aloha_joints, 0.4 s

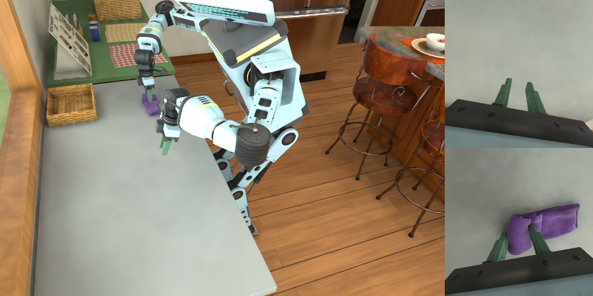R joints 118 58 -112 119 -97 68 -122, 423 -264 824, -1 6 -100, -6 100 6, 43. L joints 112 62 -85 128 75 -86 64, 454 266 940, 26 0 -97, 3 100 1, 30. Torso joints 409. Base. Camera 596 1180 1741, -28 -70 -65, -94 33 5
[1.953, 1.085, -1.480, 2.228, 1.314, -1.499, 1.117, 0.27, 2.057, 1.010, -1.957, 2.069, -1.699, 1.195, -2.130, 0.39, 0.409, 0.000, 0.000, 0.000]

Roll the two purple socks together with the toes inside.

[1.952, 1.085, -1.481, 2.228, 1.314, -1.498, 1.117, 0.27, 2.092, 0.838, -1.992, 2.078, -1.790, 1.411, -1.925, 0.35, 0.409, 0.000, 0.000, 0.000]
